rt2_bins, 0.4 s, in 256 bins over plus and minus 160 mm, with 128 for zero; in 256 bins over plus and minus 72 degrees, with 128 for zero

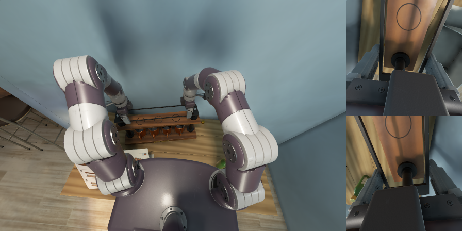R 480 -38 308, 0 -2 -100, 98 20 -1, 88. L 407 321 308, 1 0 -100, -98 -20 -1, 88. Base. Camera 13 8 959, 54 5 -84, 9 -100 0

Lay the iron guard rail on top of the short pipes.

0 128 128 125 128 128 128 52 128 128 126 128 128 128 52 128 128 128
